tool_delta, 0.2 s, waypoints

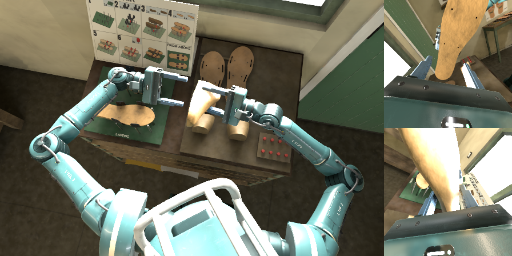R 43 830 320, -92 17 35, 12 -73 67, 56. L -31 844 346, 98 0 -21, -16 67 -73, 74. Base. Camera 1951, 0 97 26, 100 0 0

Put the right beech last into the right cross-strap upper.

R500500499500500500490 L499499522500500500500 B500500500
